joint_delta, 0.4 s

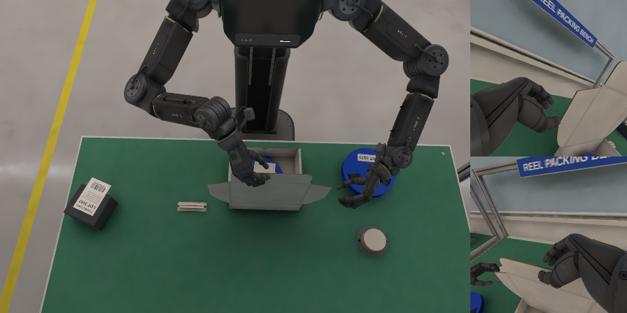R joints 57 32 -48 110 52 -66 78, 552 -1 349, -1 71 -71, 100 0 -1, 17, tips 13 25 104, 18 54 105, 3 56 105, -11 55 102, -24 57 92. L joints 37 63 -62 87 0 27 131, 550 232 197, 9 -94 -34, -98 -3 -18, 24, tips 13 -21 104, 18 -58 105, 3 -58 105, -10 -58 102, -23 -60 92. Torso joints 826. Base. Camera 891 -56 1194, -41 -3 -91, -4 100 -1

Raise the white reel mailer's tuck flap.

R471482480490457525505490t500505500i500494500m500493500r500494500l500494500 Lt500500500i500501499m500499500r500500500l500500500 B500500500
